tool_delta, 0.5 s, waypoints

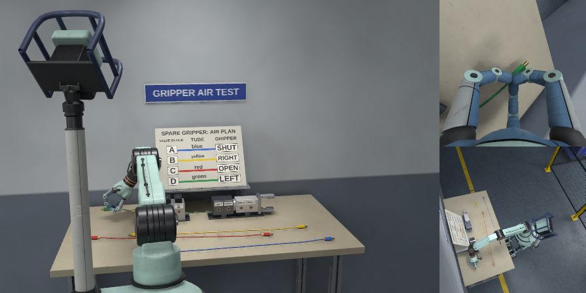R -506 757 1910, -60 80 -7, -52 -32 79, 2, tips 0 -9 133, 7 4 129, -8 6 133. Base. Camera 804, 0 24 97, 100 0 0

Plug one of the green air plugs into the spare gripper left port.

R584522391474512510498t500505497i498499500m507494495 B500500500
